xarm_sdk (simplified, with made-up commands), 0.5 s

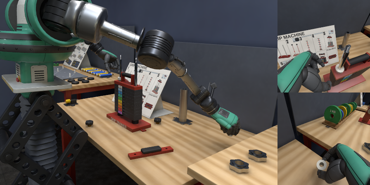R 639 -424 75, 45 12 -89, 29 -96 2, 14, tips 15 27 124, 15 67 125, 6 44 65, -10 41 58, -22 41 53. L 432 194 262, -9 -52 -85, -99 0 10, 29, tips 15 -16 124, 15 -78 126, 6 -44 74, -10 -40 66, -21 -39 60. Base. Camera -227 -940 483, 57 78 -25, 81 -59 2
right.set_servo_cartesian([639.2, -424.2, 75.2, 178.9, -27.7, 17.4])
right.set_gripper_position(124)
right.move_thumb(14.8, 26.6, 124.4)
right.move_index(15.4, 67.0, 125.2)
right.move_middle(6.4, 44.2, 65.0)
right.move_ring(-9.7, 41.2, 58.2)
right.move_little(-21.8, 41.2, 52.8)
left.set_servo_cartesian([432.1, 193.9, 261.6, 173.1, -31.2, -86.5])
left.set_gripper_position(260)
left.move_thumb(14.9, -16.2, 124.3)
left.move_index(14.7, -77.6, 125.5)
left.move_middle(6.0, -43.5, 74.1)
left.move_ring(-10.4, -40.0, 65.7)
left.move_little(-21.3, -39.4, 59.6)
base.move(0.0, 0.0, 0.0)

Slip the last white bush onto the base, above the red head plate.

right.set_servo_cartesian([591.4, -329.1, 165.9, 179.5, -27.7, 42.5])
right.set_gripper_position(0)
right.move_thumb(16.1, 34.3, 122.3)
right.move_index(16.3, 59.5, 123.4)
right.move_middle(6.4, 44.6, 64.8)
right.move_ring(-9.8, 40.9, 58.5)
right.move_little(-21.5, 41.1, 52.7)
left.set_servo_cartesian([431.6, 194.1, 261.7, 173.1, -31.2, -86.4])
left.set_gripper_position(258)
left.move_thumb(15.0, -16.8, 124.4)
left.move_index(14.6, -78.0, 125.5)
left.move_middle(6.5, -43.8, 74.0)
left.move_ring(-10.2, -39.6, 64.7)
left.move_little(-20.9, -39.5, 59.8)
base.move(0.0, 0.1, 0.0)
